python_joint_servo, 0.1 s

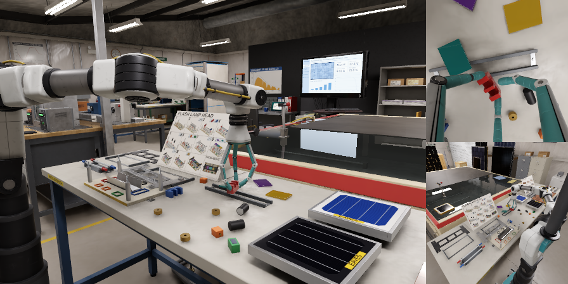R joints 98 56 -109 59 -80 80 -57, 621 -467 56, 0 0 -100, -52 -85 0, 41, tips 0 -35 199, 8 4 193, -30 20 200. Torso joints 380. Base. Camera -7 -1174 374, 59 79 -18, 80 -60 -2
arm.servo_j([1.711, 0.976, -1.908, 1.026, -1.396, 1.400, -0.995])
arm.gripper.move(0.041)
arm.move_thumb(0.000, -0.035, 0.199)
arm.move_index(0.008, 0.004, 0.193)
arm.move_middle(-0.030, 0.020, 0.200)
torso.move(0.380)
base.move(0.000, 0.000, 0.000)

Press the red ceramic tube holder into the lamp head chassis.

arm.servo_j([1.753, 0.993, -1.900, 1.088, -1.409, 1.438, -1.015])
arm.gripper.move(0.025)
arm.move_thumb(0.000, -0.017, 0.195)
arm.move_middle(-0.014, -0.005, 0.193)
